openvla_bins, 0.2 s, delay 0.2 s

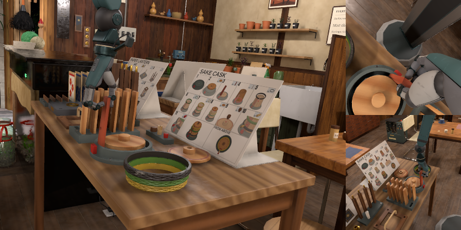R -176 -33 903, 38 81 44, -75 55 -37, 6, tips 19 55 117, 23 75 100, 4 77 105. Base. Camera 323, 9 -98 -20

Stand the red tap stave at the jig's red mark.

128 128 128 128 128 128 30 126 118 133 128 128 128 128 128 128 128 128 128
